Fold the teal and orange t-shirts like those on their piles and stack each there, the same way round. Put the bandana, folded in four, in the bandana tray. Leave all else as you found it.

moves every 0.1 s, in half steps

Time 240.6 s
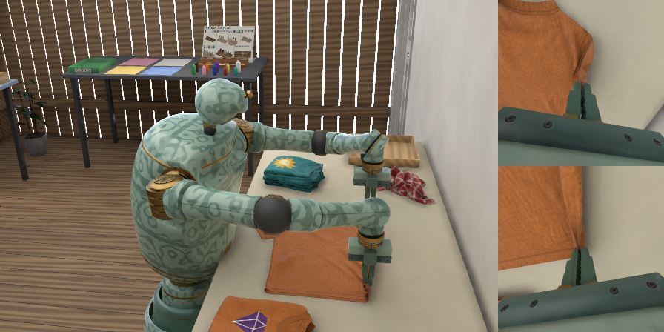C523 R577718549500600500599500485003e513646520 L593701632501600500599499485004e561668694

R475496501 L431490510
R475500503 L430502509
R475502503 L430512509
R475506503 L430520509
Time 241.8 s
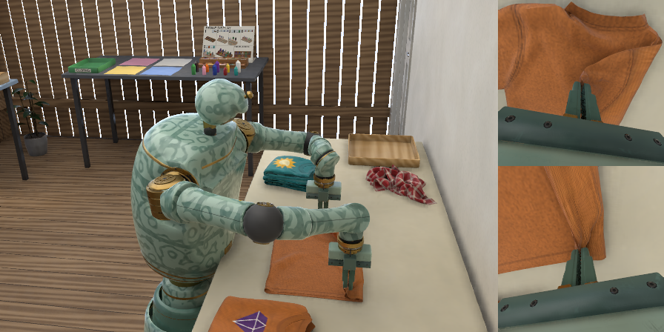C523 R565723551500600500599500485003e508647511 L557717637500600500599500485004e553676708

R494506500 L486524503
L492512501
hold
R500500500
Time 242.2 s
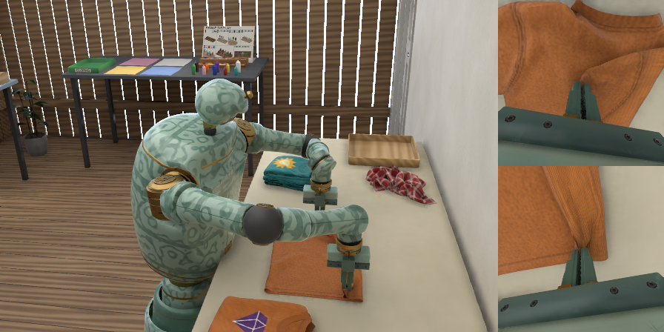C523 R565724551500600500599500485003e508648511 L556720637500600500599500485004e552678708

hold
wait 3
R494500502 L494504500
R490504502 L488510503
R489504500498500501500 L486512501
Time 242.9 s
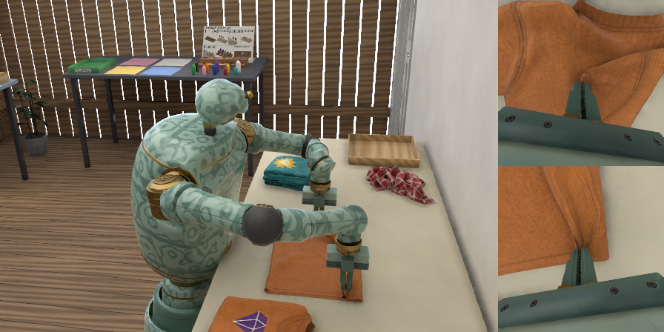C523 R564725551500600500599500485003e507648511 L554721637500600500599500485004e552679709

R488504503 L486512501
R488504503 L486512501
R490504502500500500511 L488510503500500500510
R492502501 L492506501
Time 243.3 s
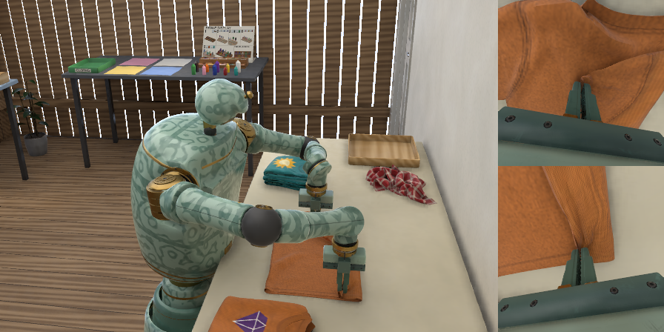C523 R562726551500600500599500485006e507648510 L552724637500600500599500485006e551680709

R496500500500500500518 L494502500500500500518
R494498500 L492500501
R490498502 L490498502e496506500
R488498503 L488498503
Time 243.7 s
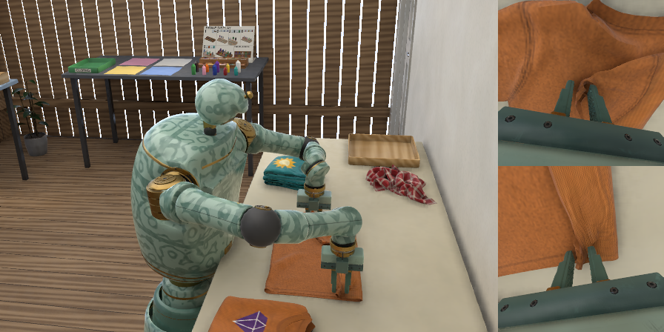C523 R560726551500600500599500485024e506648509 L550724638500600500599500485024e551681709

R488500503 L488498503
R486500501 L486500503
R479500502 L480500504
R472498505 L474498504
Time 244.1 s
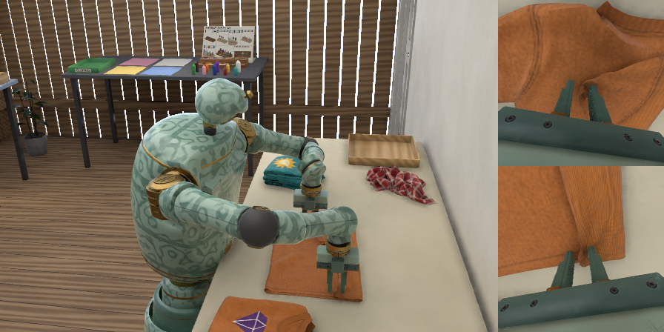C523 R557726552500600499599500485024e505647508 L547724638500600500599500485024e550681710

R468498506500500500503 L470498506500500500503
R470494506 L473494507
R473486507500500500504 L478486509500500500506
R477466507 L482468509
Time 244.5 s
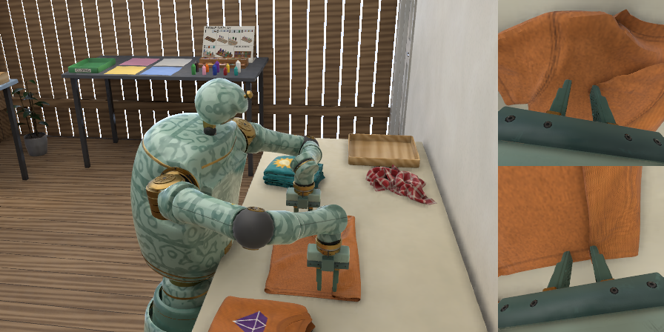C523 R551724553500600500599500485031e502646505 L542723639500600500599500485032e550680711

R481448507 L484452509
R485448506 L489452504
R491462504 L493464505
R496480501 L499480503
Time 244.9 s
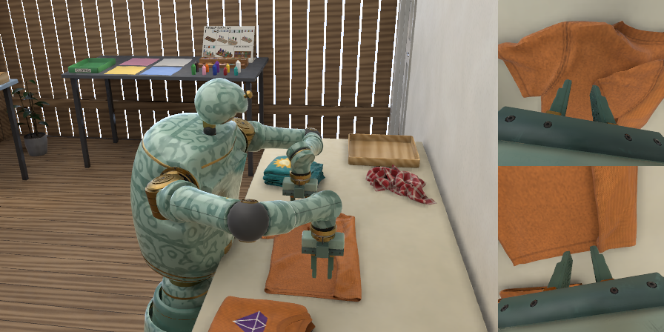C523 R548715554500600500599500485031e500640504 L539714641500600500599500485032e553673711

R498492501 L500494500500500500503
hold
hold
L498498501
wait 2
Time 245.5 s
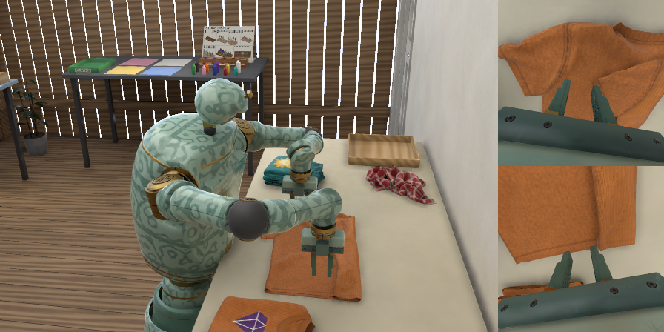C523 R548714554500600500599500485031e499640504 L539713641500600500599500485035e553672711

hold
B496499500
B486497500
B472495500
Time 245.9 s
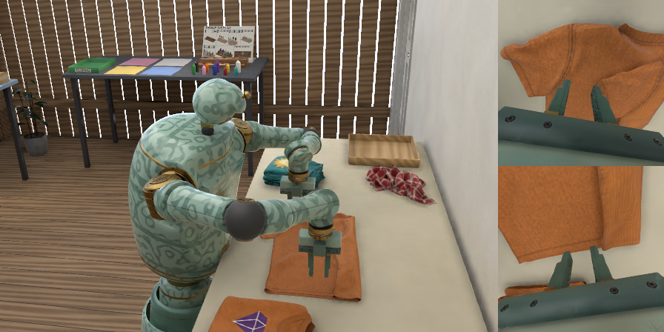C523 R544714555500600500599500485031e497640504 L535713641500600500599500485035e550672711

B458493500
B449491501
B445490501
B446490500
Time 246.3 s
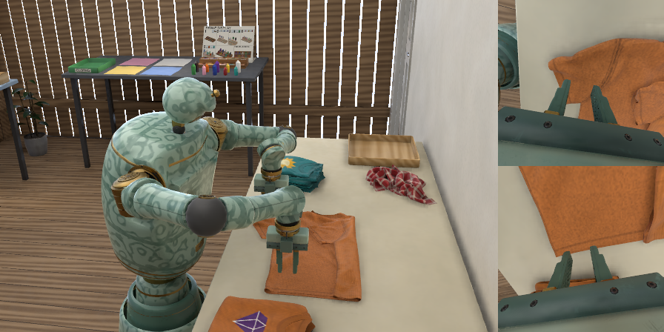C523 R521714559500600500599500485031e476640508 L513713645500600500599500485035e529672715

B452491500
B461493500
B474496500
hold
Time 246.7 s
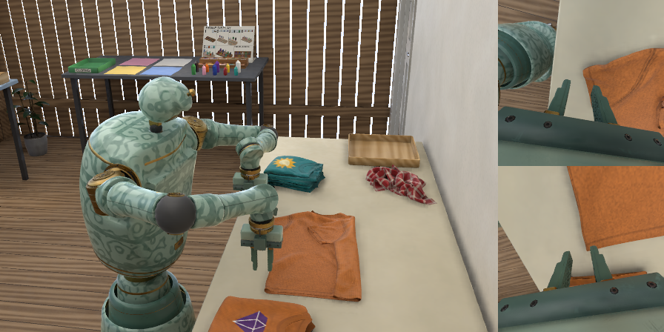C523 R507713561500600500599500485031e460640510 L498712648501600500599499485035e513672718

hold
hold
hold
R498498501 L496500501
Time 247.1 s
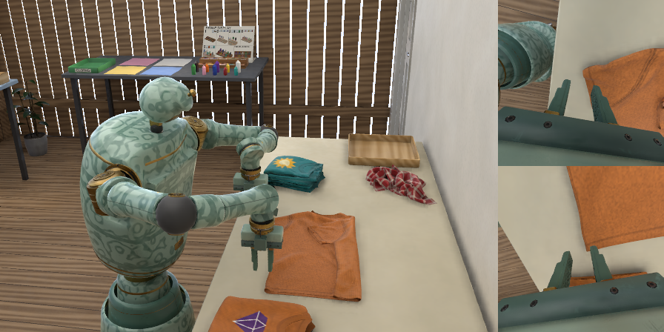C523 R507714561500600500599500485031e459640511 L498713648500600500599500485035e512672718

R506508498 L505508502
R511518496 L512516504
R513524495 L514524503
R513530495 L512528504
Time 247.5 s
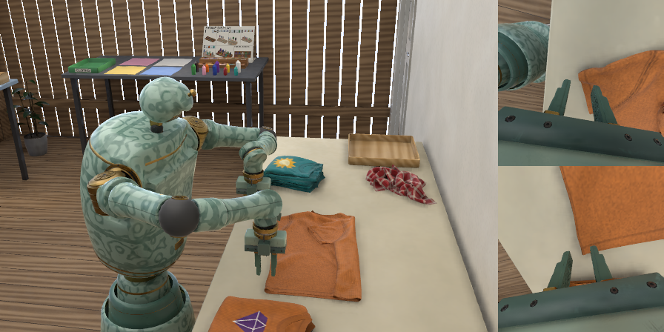C523 R510718560500600500599500485031e460642511 L501717649500600500599500485035e511674719

R511530496 L510528503
R507528497 L505526502
R504524499 L501524502
R503522501 L501522502
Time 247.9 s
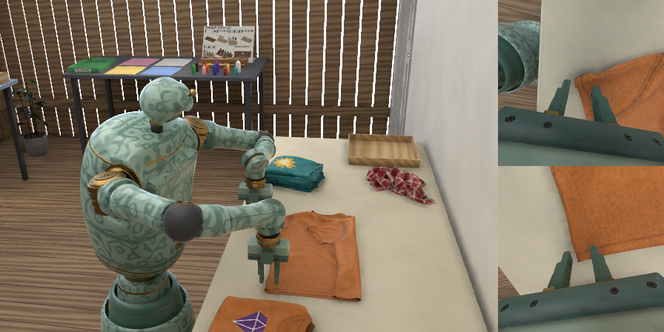C523 R511724560500600500599500485031e462646512 L502723649500600500599500485035e509678721

R501516502 L501518502
R500510500 L500512500
hold
hold
hold
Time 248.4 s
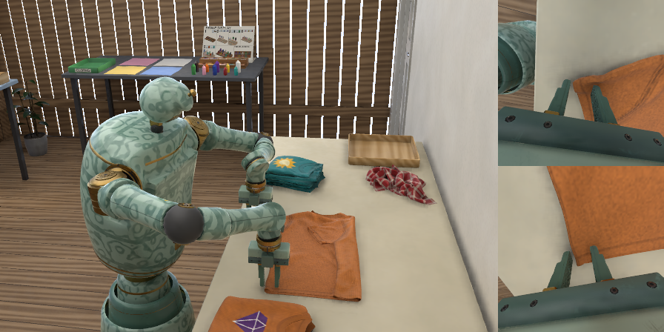C523 R512726560500600500599500485031e462647512 L503725649500600500599500485035e508680721

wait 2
R500502500 L500500500
R500504500502500499500 L500504500502500499500
R500506500 L500506500
R500506500 L500504500
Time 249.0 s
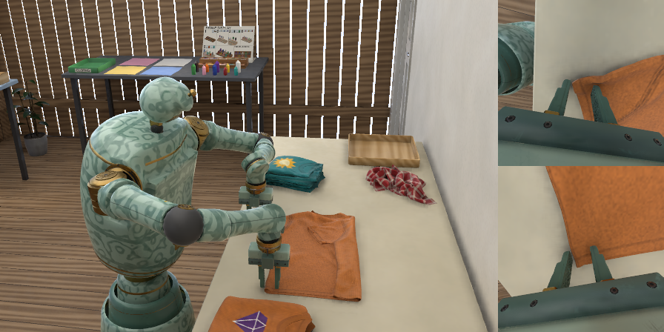C523 R512727560500600500599500485031e462648512 L503726649500600501599500485035e508681721

R500504500 L498504501
R500504500 L498504501
R498504501 L500504500
R498504501 L500504500
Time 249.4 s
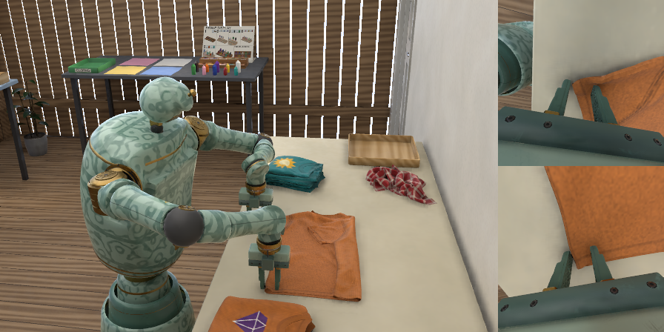C523 R512728560500600500599500485031e462649512 L503727649500600500599500485035e507681721

R500506500
L498504501
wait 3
L500504500
hold
hold
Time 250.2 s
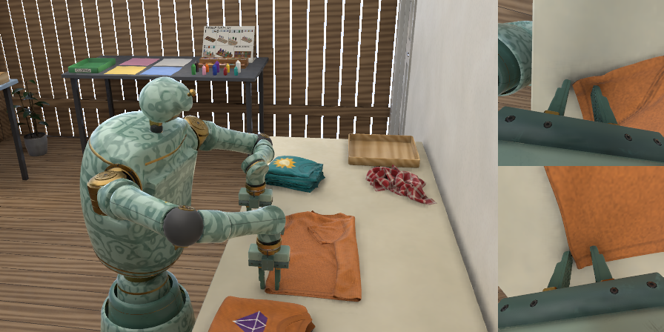C523 R512729560501600500599499485031e462649512 L503727649501600500599499485035e507682721

R500504500500500500497 L500504500501500502496
R503506501 L502504499
R503504501501500502495 L504504500501500502493
R502504499 L504504500
